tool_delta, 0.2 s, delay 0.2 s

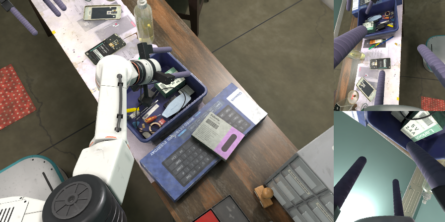R 4 848 548, 60 62 50, -57 77 -28, 95. L -349 748 661, 59 65 -48, -68 8 -73, 116. Camera 1014, -1 90 43, 100 1 0

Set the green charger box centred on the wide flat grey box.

R466496541503501484500 L500500500500500500500
